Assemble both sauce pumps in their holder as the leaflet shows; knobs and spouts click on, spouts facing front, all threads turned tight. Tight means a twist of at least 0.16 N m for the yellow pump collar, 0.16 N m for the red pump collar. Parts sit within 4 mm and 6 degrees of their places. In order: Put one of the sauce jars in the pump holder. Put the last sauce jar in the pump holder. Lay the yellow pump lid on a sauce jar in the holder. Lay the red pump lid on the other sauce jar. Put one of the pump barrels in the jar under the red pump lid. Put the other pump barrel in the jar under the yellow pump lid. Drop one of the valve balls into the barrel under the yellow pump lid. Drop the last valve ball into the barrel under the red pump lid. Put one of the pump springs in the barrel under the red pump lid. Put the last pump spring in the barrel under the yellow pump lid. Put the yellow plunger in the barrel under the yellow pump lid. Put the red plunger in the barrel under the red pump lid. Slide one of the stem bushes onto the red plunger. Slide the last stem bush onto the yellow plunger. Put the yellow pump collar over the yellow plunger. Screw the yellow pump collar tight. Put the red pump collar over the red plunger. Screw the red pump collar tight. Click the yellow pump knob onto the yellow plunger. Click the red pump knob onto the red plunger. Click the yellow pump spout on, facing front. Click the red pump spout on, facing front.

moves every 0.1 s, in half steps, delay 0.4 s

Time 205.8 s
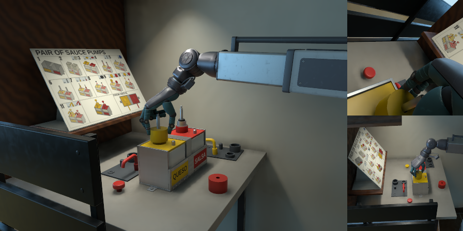C512 R486556450500600500400500504046t515515622i524575623m506577622r492530573l484531564e533507436

R498500502502594500500r500499496l500500498
R498500502500596502500
R498500502500596502500m500483495r500500496l500501499
R498500502502598500500
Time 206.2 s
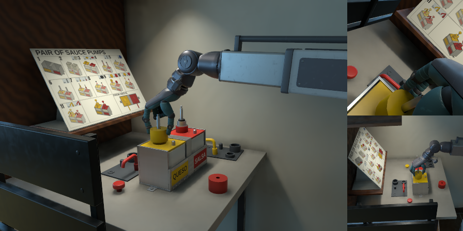C512 R486556450501600499417501555046t515515622i524575623m506577622r492529569l484530559e532507423

R500500504502598498500
R500500504500598500500
R500500504500598500500t506532490r500500497
R500500504500598498500
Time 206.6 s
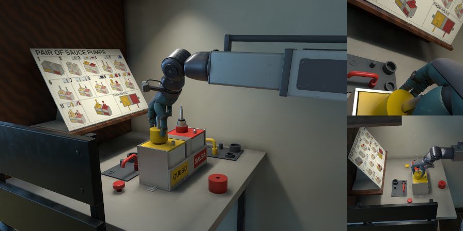C512 R487556450500600499466501594046t515515622i524575623m506577623r492528566l483530557e524507414

R500500502500488500500t512532490
R500500502t517531491i496483497m499482495
hold
Rm501485496
